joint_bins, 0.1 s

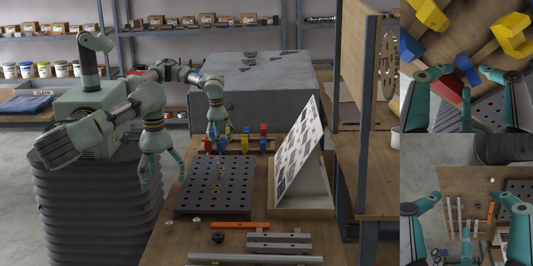R joints 140 73 -116 126 -109 124 128, 328 -359 261, 0 0 -100, 50 87 0, 104, tips 0 -60 146, 52 30 147, -52 30 147. L joints 97 76 -104 113 -122 95 -2, 410 418 73, 5 -1 -100, 98 -18 5, 56, tips 0 36 147, 31 -18 147, -32 -18 147. Torso joints 277. Base. Camera 659 -1591 867, -15 92 -35, 99 14 -7

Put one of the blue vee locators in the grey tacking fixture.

128 128 128 128 128 128 128 186 128 128 128 128 128 128 128 128 128 123 128 128 128 127 123 130 59 128 121 126 120 133 125 136 133 125 128 128 128 128
